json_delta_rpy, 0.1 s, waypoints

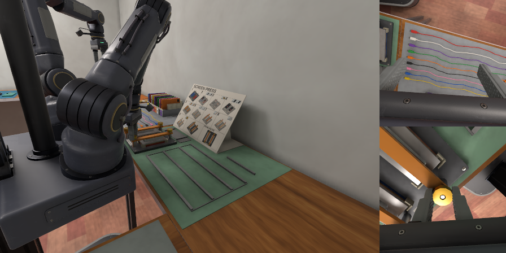R 292 94 65, 0 0 -100, -78 -63 0, 27. L 321 482 364, 0 0 -100, 0 100 0, 110. Base. Camera -60 -624 408, 66 66 -35, 72 -69 4

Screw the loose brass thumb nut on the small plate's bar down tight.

{"right": {"position": {"x": -0.4, "y": -0.3, "z": 0.4}, "rotation": {"roll": -0.1, "pitch": 0.0, "yaw": -39.6}, "grip": 0.19}, "left": {"position": {"x": 0.2, "y": -0.3, "z": 0.1}, "rotation": {"roll": 0.1, "pitch": -0.1, "yaw": 0.0}}, "base": {"forward": 0.1, "left": 0.0, "turn_left": 0.0}}
